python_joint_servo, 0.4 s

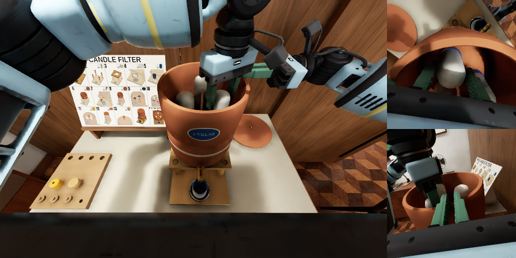R joints 108 57 -81 97 -10 52 -81, 511 -136 387, -2 100 -5, 100 2 0, 12. L joints 132 0 -85 78 107 -98 -68, 450 -70 339, 0 0 -100, -52 85 0, 55. Torso joints 432. Base. Head 0 51. Camera 176 0 557, 63 0 -78, 0 -100 0
right.servo_j([1.891, 0.997, -1.406, 1.695, -0.178, 0.913, -1.418])
right.gripper.move(0.012)
left.servo_j([2.311, 0.001, -1.490, 1.365, 1.875, -1.716, -1.194])
left.gripper.move(0.055)
torso.move(0.432)
base.move(0.000, 0.000, 0.000)
head.move(0.002, 0.888)

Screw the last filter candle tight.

right.servo_j([1.896, 0.997, -1.412, 1.694, -0.187, 0.915, -1.410])
left.servo_j([2.370, 0.004, -1.562, 1.361, 1.945, -1.661, -0.325])
torso.move(0.431)
